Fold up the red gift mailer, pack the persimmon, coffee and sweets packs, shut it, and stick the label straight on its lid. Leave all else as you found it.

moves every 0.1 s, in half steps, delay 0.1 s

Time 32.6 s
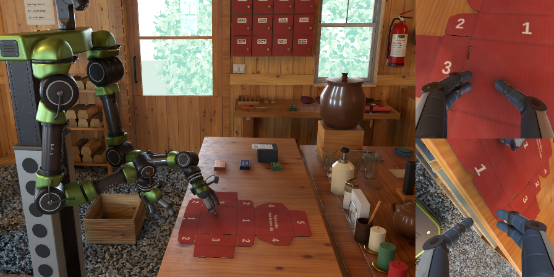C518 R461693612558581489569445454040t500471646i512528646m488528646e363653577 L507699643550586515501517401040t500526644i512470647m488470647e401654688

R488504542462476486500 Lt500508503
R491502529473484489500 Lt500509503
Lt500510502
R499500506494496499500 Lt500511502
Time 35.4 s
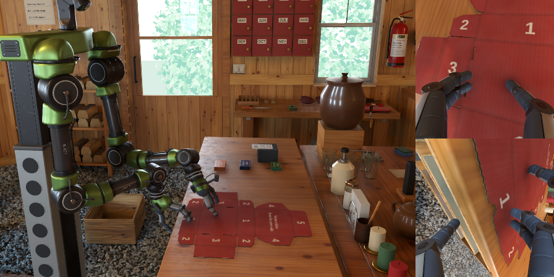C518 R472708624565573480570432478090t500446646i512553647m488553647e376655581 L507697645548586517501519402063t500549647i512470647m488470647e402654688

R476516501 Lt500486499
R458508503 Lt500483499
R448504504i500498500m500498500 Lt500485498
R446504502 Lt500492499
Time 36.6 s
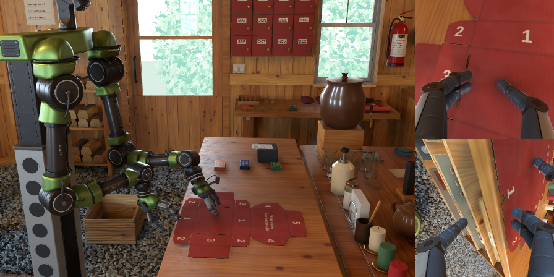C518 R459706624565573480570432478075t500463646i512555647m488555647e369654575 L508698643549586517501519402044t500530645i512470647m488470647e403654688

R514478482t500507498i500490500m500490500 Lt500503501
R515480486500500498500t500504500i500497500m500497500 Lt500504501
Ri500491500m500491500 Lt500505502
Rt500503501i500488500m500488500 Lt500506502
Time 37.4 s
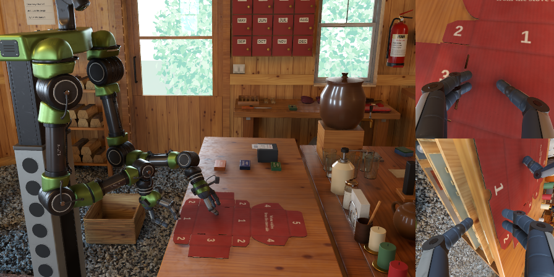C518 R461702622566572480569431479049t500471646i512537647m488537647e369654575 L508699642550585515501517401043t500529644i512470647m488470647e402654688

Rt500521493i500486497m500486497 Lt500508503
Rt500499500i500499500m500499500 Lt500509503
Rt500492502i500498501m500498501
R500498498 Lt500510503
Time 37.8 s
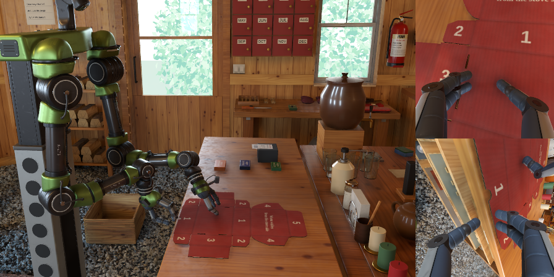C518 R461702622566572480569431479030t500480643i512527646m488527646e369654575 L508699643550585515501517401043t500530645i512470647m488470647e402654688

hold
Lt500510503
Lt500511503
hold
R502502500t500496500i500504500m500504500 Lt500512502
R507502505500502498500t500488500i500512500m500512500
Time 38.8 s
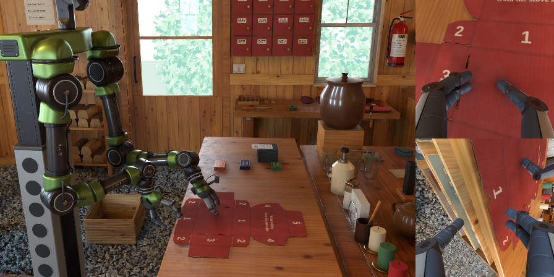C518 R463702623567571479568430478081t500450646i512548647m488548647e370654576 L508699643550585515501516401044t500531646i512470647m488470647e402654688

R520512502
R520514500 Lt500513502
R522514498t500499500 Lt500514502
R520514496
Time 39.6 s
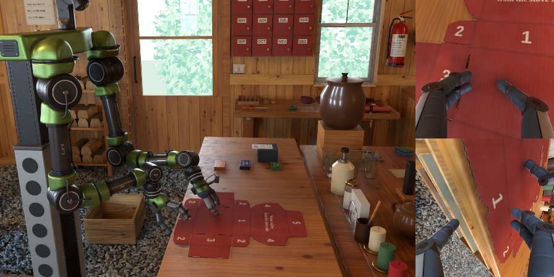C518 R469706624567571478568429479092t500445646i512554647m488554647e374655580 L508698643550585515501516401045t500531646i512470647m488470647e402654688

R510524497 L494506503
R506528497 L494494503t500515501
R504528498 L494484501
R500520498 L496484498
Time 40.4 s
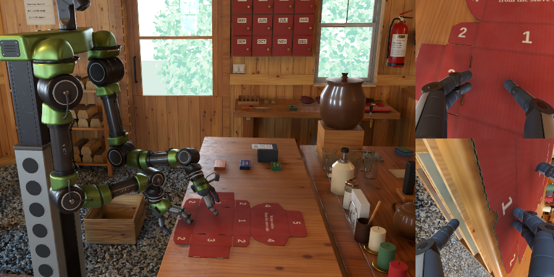C518 R472711624568570478567429479095t500445646i512557646m488557646e376655581 L508696644548586518501520402055t500541646i512470647m488470647e403654688

Ri500495501m500495501 Lt500494499
Ri500495501m500494501
Ri500494501
R490506499m500494501 Lt500499500
R480508498i500493501m500493501
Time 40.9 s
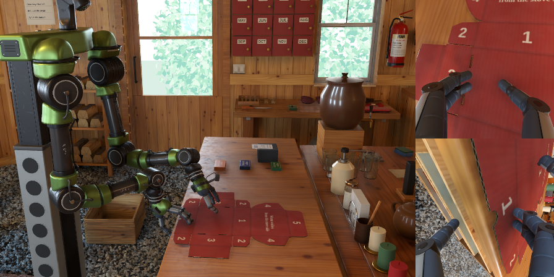C518 R472711624568570478567429479094t500445646i512557646m488557646e376655581 L508696644548586518501520402046t500533645i512470647m488470647e403654688

R470510499
R460508500i500492501m500492501
R456508501i500491501m500491501
R458506501i500489501m500490501
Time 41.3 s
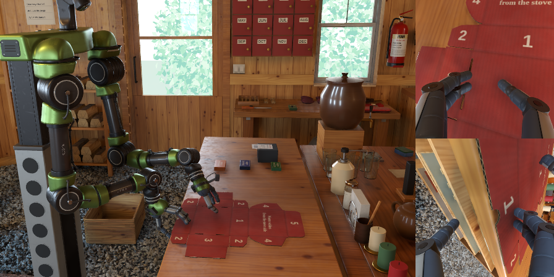C518 R468712624568570478567429479096t500445646i512558646m488558646e374655579 L508696644548586518501520402046t500532645i512470647m488470647e403654688

R468506500m500489501
Ri500488501m500488501 L498498498
Ri500488501m500488501
Ri500487501m500487501
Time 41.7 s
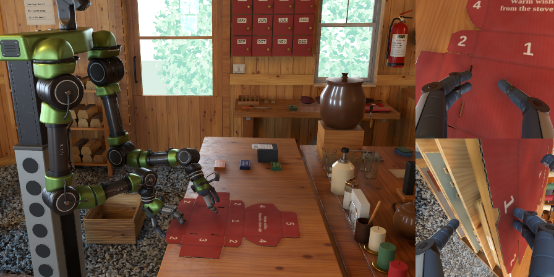C518 R464712624568570478567428479095t500445646i512557646m488557646e371654577 L508696644548586518501520402046t500532645i512470647m488470647e403654688

hold
Ri500486501m500486501
R492502497t500508500i500496501m500496501 L503502494
R492492497t500511500i500498501m500498501 L512504485500504500500
R492480497t500511500i500499501m500499501 L516510482
R496470496t500511499 L511520487
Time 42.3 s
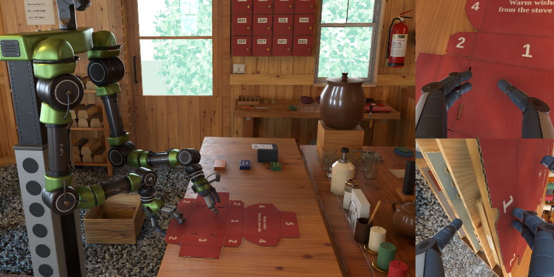C518 R463711624568570478567429479087t500453646i512556646m488556646e371654577 L509697643548586518500520402046t500532645i512470647m488470647e404654687

R500468496t500511500 L504528496
R503472494t500512500i500501500m500501500 L496534502
R507478493502502500500t500501500i500499500m500499500 L493532507
R513482491t500507498i500491500m500491500 Lt500502501
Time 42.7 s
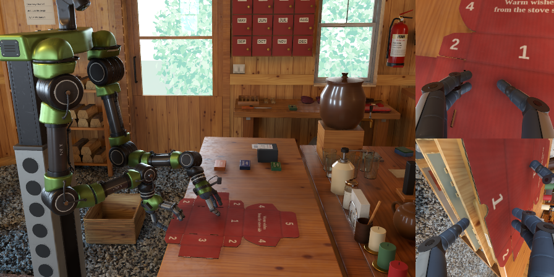C518 R463706624567571479568429479073t500465646i512556647m488556647e371654576 L510699641549586516499518402044t500530644i512470647m488470647e405654687

R517486488502502502500t500504500i500498500m500498500 Lt500503502
R517486488500502502500i500491500m500491500 Lt500504502
R517486488500502502500t500503501i500489500m500489500
R517486490 Lt500505503
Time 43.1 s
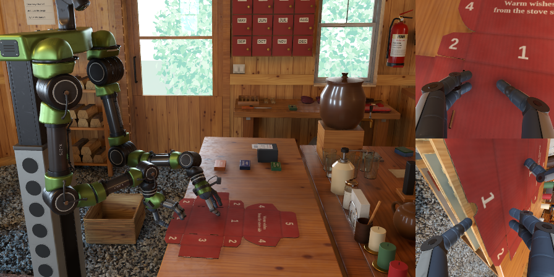C518 R466704622566572478568430478063t500469645i512549647m488549647e371654577 L510699641550585514500517401043t500529644i512470647m488470647e404654687

R513488493500502502500i500489500m500489500 Lt500506503
Ri500488500m500488500
R504498496i500488500m500488500 Lt500507503
Rt500509498i500494499m500494499 L495530507
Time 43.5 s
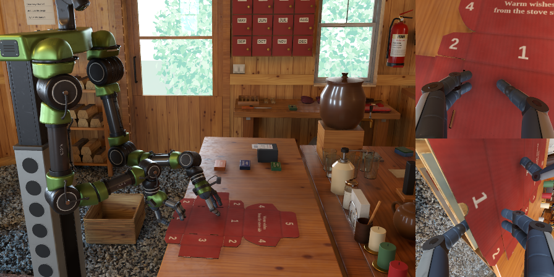C518 R468702621566572478568431477047t500471646i512535647m488535647e373655579 L510699641550586514499516401044t500530645i512470647m488470647e404654687

Rt500521493i500486496m500486496
Rt500502499i500497499m500497499 L495530507t500508503
Rt500492502i500499501m500499501 Lt500508502
Rt500488503 Lt500509502
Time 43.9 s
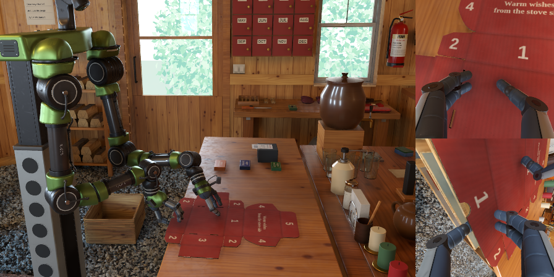C518 R467702621565572478568431477029t500479643i512525645m488525645e373655579 L510699641550586514499516401043t500530645i512470647m488470647e404654687

Rt500490502i500502501m500502501
R500500498t500498500 Lt500510502
R498490498t500501500 L495530507508500503500
R498478498
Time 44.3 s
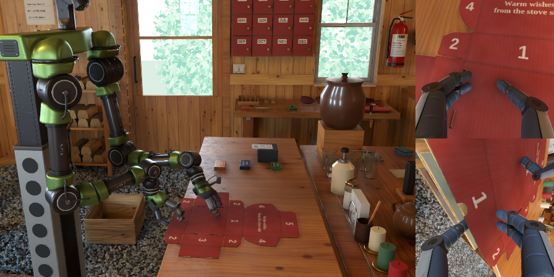C518 R468702621566572478568431477042t500469646i512528647m488528647e373655579 L510699641550586514499516401044t500530645i512470647m488470647e404654687

R500462498 Lt500510502
R506452497500498498500 Lt500511502
R514444496500492496500
R522440496499488494500t500503499
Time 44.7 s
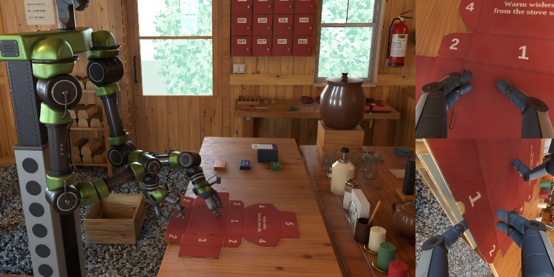C518 R468696621566572478568430477043t500468646i512528647m488528647e373655579 L510699641550585514499516401044t500530645i512470647m488470647e404654687

R530442497497482494500t500505499 Lt500512502
R538446496497482492500t500507499
R546454495497480492500t500508498
R552462494499480492500t500509498
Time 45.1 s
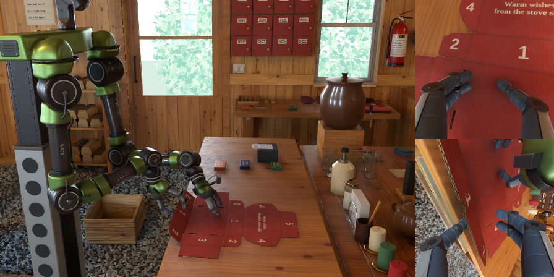C518 R472687620570569484567428484045t500466646i512528647m488528647e374655580 L510699641550585514499516401045t500531645i512470647m488470647e404654687

R555472488499480492500t500510498
R558482480499482492500t500510498 Lt500512503
R557496472499482492500t500511498 Lt500513503
R555510466499482492500t500510498
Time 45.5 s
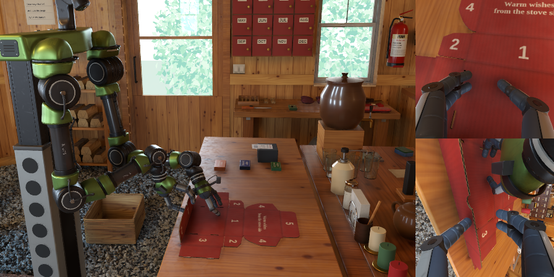C518 R481683619574566491566425492042t500469645i512528647m488528647e377655582 L510698641551585514499516401045t500532646i512470647m488470647e404654687

R549520468499482492500t500509498 Lt500512502
R545524473499482492500
R538526480499484492500
R531524487t500501500
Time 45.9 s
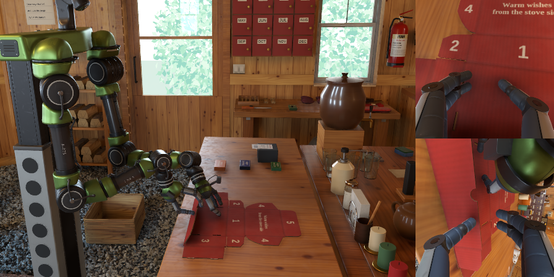C518 R489685615577563499563423499034t500477644i512528647m488528647e379655583 L511698641551585514500516401047t500533646i512470647m488470647e404654687

R519518492500494496500t500499501
Rt500497502 Lt500510501
R486490502500506500500t500496502
R458462507500520504500t500498502i500499500m500499500
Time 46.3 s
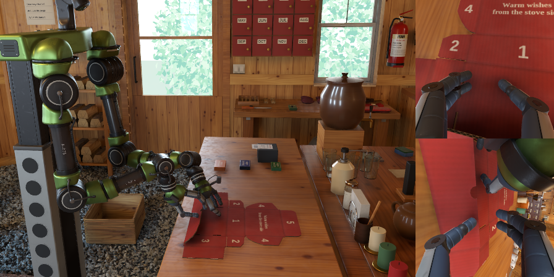C518 R492687614579562502562421501034t500477644i512528647m488528647e379655583 L511698641551585514500516401047t500533646i512470647m488470647e404654687

R434440505502534504500t500506501i500491500m500491500
R421430495502542502500t500511501i500488500m500488500
R426442482512540501500t500506500i500488500m500488500
R439466473525532505500i500495500m500495500
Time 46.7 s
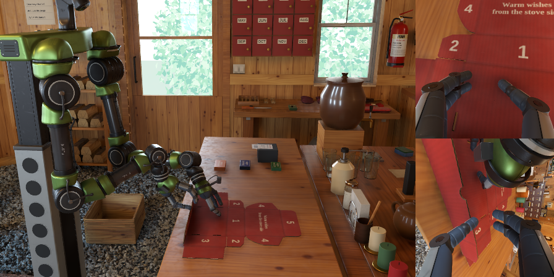C518 R482678614577563489562422490020t500482646i512520647m488520647e377655582 L511698641551585514500516401046t500533645i512470647m488470647e404654687

R452488467537524510500t500510496i500493497m500493497 Lt500509502
R458504464544520513500t500505500i500496500m500496500
R460512462546518515500t500507497i500494498m500494498
R462514462546518515500t500515493i500486495m500486495
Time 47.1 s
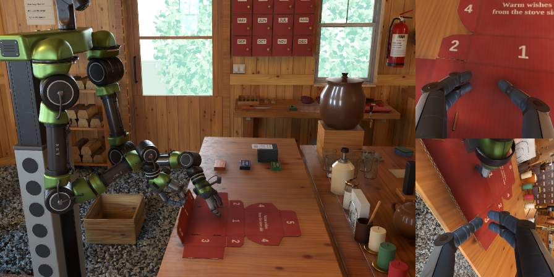C518 R474675609572569491563430466007t500489644i512513646m488513646e370654580 L511698641551585514500516401046t500533646i512470647m488470647e404654687

R468516465544520515500t500501500i500499500m500499500
R477514472542522516500t500508497i500494498m500494498
R483512478540526518500t500491504i500506503m500506503
R488510481538528520500t500498501i500500501m500500501
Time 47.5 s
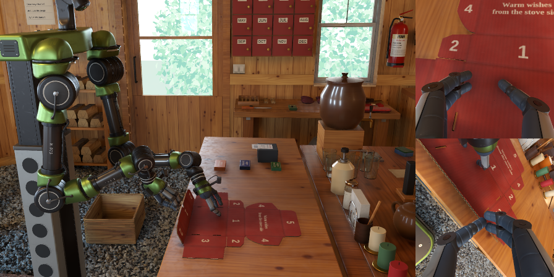C518 R469678604565576501563446444000t500496642i512507644m488507644e363653581 L511698641551585514500516401046t500533646i512470647m488470647e404654687

R490510481538528520500t500493504i500504503m500504503 Lt500509502
R490512481538528520500
R490512481538528520500i500502501m500502501
R490512481538528520500 Lt500508502
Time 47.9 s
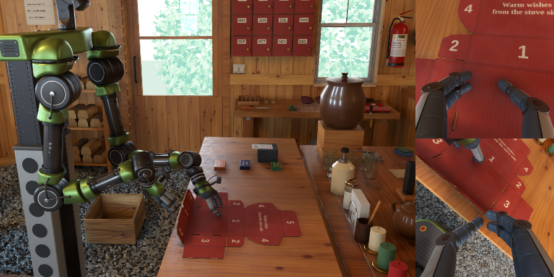C518 R467679602557582508557468425004t500489645i512510647m488510647e362653583 L511698641551585514500516401046t500533646i512470647m488470647e404654687

R490514481538528520500
R490514481538528520500
R490514481538528520500
R490514481538528520500
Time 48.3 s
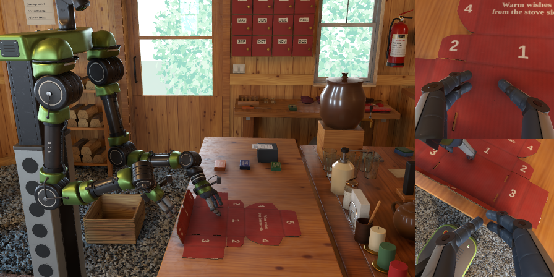C518 R465682599550585518547491412005t500488646i512511647m488511647e363653586 L511698641551585514500516401046t500532646i512470647m488470647e404654687

R492514479538528520500
R492516479538528520500
R492516479538528520500
R490516481538528520500
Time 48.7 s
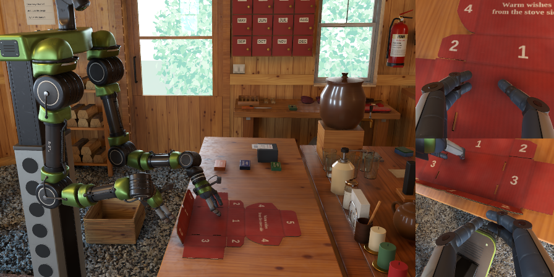C518 R463684596544585529532516407005t500488646i512511647m488511647e363653588 L511698641551585514500516401046t500532646i512470647m488470647e404654687

R490514481536528520500
R490514481536528520500
R492516481536528520500
R492518481538528520500
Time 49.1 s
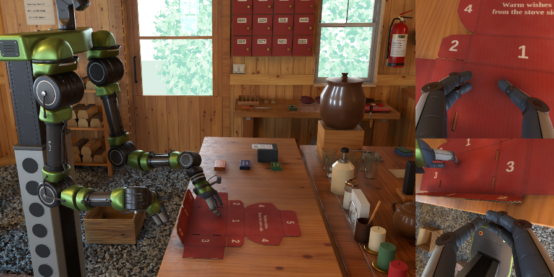C518 R462686594540582540514538409005t500488646i512511647m488511647e364653590 L511698641551585514500516401046t500532646i512470647m488470647e404654687

R496524478540526516500
R497532474541520510500
R505544469545516503500
R510556465546512497500 Lt500508501
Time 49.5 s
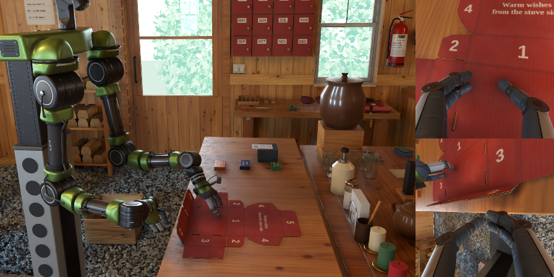C518 R461690591539575553499558419005t500488646i512511647m488511647e365653592 L511698641551585514500516401046t500532646i512470647m488470647e404654687

R513550468540508494500
hold
Lt500507502
hold
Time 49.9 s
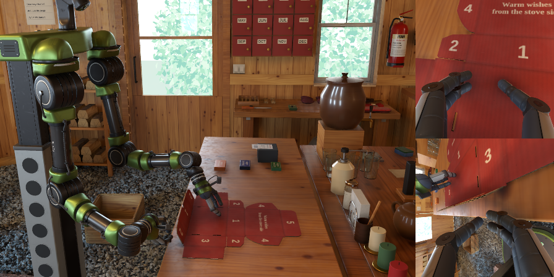C518 R463696587543562565497574432005t500488646i512511647m488511647e371654590 L511699641551585514500516401046t500532645i512470647m488470647e404654687

hold
R504500496
R527494485500496500500
R553488472500490502500
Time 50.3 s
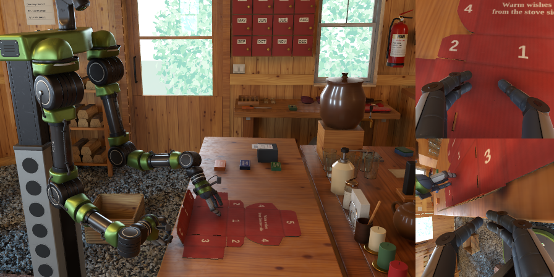C518 R463697586544562566497574432005t500488646i512511647m488511647e372654589 L511699641551585514500516401046t500532645i512470647m488470647e404654687

R577482471502486504500
R589480482503484508500
R589482506503482510500
R586482529503480512500
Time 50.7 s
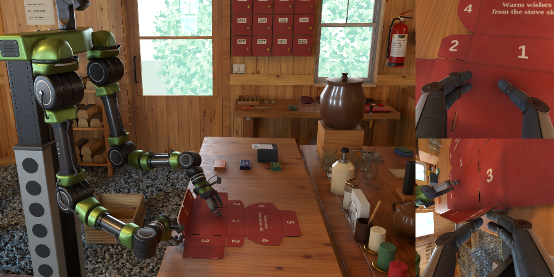C518 R475694583537562569500574433005t500488646i512511647m488511647e382655581 L511699641551585514500516401046t500532645i512470647m488470647e404654687

R574484552501480512500t500499500
R560486570502480514500
R537490582501482512500t500498500
R518498589503486510500
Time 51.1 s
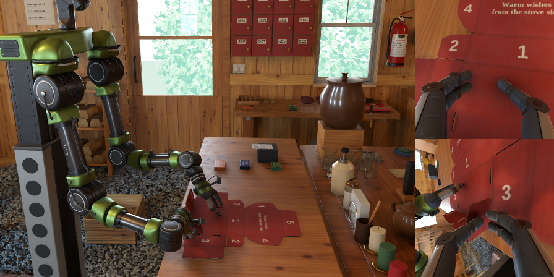C518 R486691591524563574503575434004t500489645i512511647m488511647e395653575 L511699641551585514500516401045t500532645i512470647m488470647e404654687

R497504585503490506500
R482510576t500498501
R482510552t500498501
R488506523t500500501
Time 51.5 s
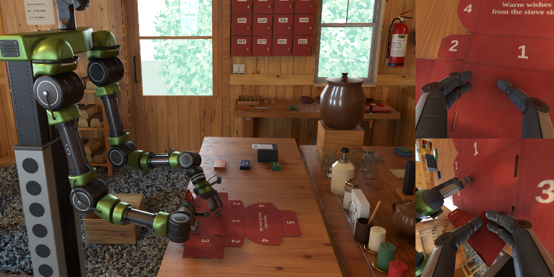C518 R486692605518563575504576435006t500487645i512511647m488511647e397653577 L511699641551585514500516401046t500532645i512470647m488470647e404654687

R506498481500500500500t500501500
R518492446500502500500
R517490420500506498500
R514492410497510494500t500497500i500504500m500504500
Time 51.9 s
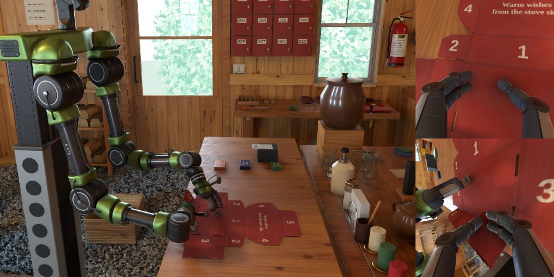C518 R487691602518563575503576435006t500488646i512511647m488511647e397653577 L511699641551585514500516401046t500532645i512470647m488470647e404654687

R531488412489512491500t500488500i500512500m500513500 Lt500508503
R558484419479512488500t500483500i500517500m500517500
R589480430469510489500
R610482442461508492500 Lt500508502
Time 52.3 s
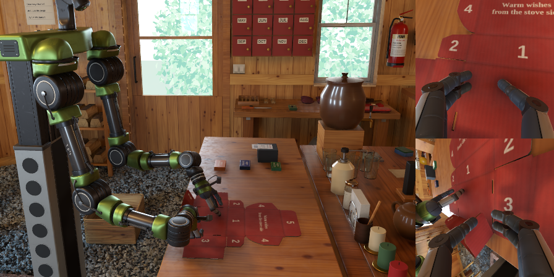C518 R493689588526567570503571430030t500476646i512522647m488523647e400652574 L510698641551585514500516401046t500532646i512470647m488470647e404654687

R622486454457506497500m500503500
R625494466458504501500 Lt500508501
R612514476462504502500
R593534482470502501500
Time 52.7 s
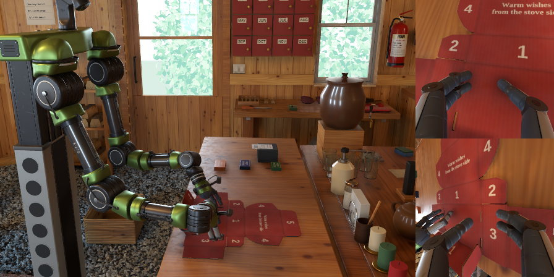C518 R512688580529580552502554416040t500471646i512528647m488528647e414647569 L511698641551585514500516401045t500532646i512470647m488470647e404654687

R557534488480502500500
R527522493
hold
hold
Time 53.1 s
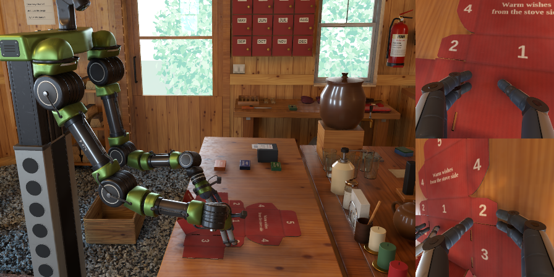C518 R522693578529586543501544410040t500471646i512528647m488528647e425642567 L511698641551585514500516401045t500532646i512470647m488470647e404654687

hold
R498520500 Lt500509501
R496536502
R496536504
R497522508
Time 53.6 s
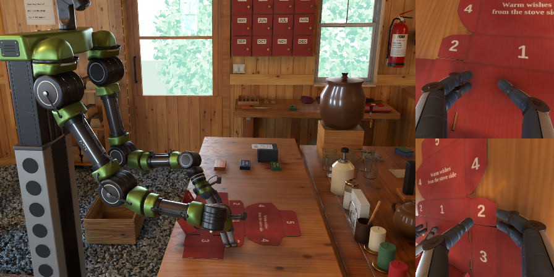C518 R522695578529586542501544410040t500471646i512528647m488528647e425642567 L511699641551585514500516401046t500532645i512470647m488470647e404654687

R500508514 Lt500508502
R500504520
R500504522
R500502520m500502501
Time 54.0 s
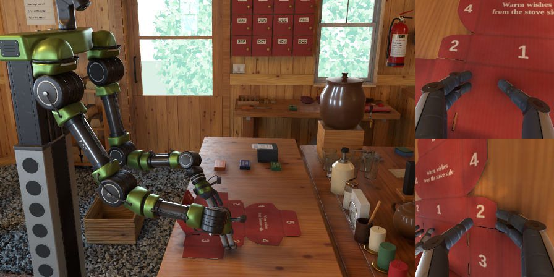C518 R521697580529586542501544410040t500471646i512528647m488526646e425642568 L511699641551585514500516401046t500532645i512470647m488470647e404654687

R500502518498500500500m500501501
R500500514496502500500
R502496514490504503500m500497501
R502490514486504504500 Lt500509503
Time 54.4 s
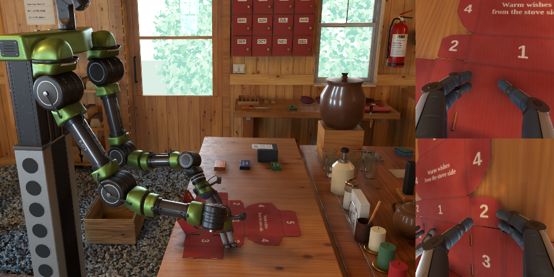C518 R522697582529587540500542409042t500471646i512528647m488532647e424642569 L511699641551585514500516401045t500532645i512470647m488470647e404654687

R502480514480506502500m500494500
R502472516474508503500m500491499
R502466520468508503500m500489499
R503464526464510504500m500488498 Lt500509502
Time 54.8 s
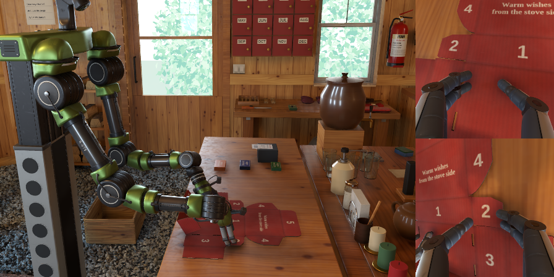C518 R522694583528591530497532405044t500471646i512528647m488535648e422644572 L511698641551585514500516401045t500532646i512470647m488470647e404654687

R503466532462510504500m500487498
R504466536464510504500m500486497
R504468538474508503500m500485497
R504470538m500484496 Lt500509501
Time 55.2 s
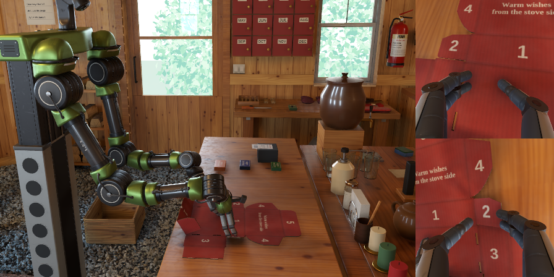C518 R522689587527596509491512401043t500471646i512528647m488534648e420645577 L511698641551585514500516401045t500532646i512470647m488470647e404654687

R502474538m500484496
R502480536500502502500m500484496
R501488528m500485497
R500496516504500502500t500496500i500504500m500491498
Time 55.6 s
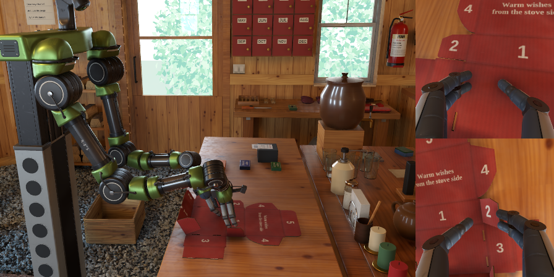C518 R523684592527596502489505401041t500471646i512528647m488528646e421645580 L511699641551585514500516401046t500532645i512470647m488470647e404654687

R498500486514496498500m500496500
R497504454526494497500m500501501
R495514432538492496500m500503502
R494524426544490495500m500505502
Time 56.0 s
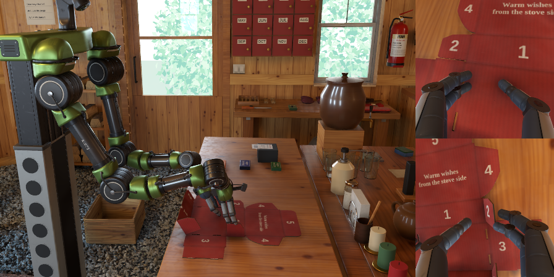C518 R523683592527596507491510401042t500467646i512531647m488522645e422645579 L511699641551585514500516401047t500533645i512470647m488470647e404654687

R493538436546488493500m500508502
R493548451544488493500m500508501
R495556468544488493500 Lt500508502
R496558480542490493500
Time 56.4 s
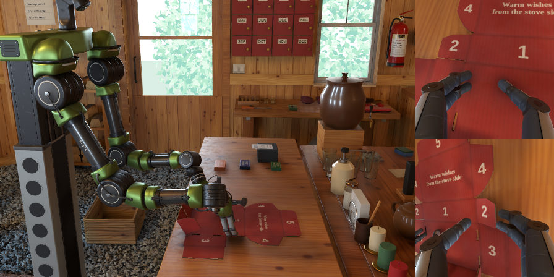C518 R522688582528591531497534406046t500467646i512532647m488529647e423644571 L511699641551585514500516401046t500533645i512470647m488470647e404654687

R497544490532492497500
hold
Lt500508502
hold
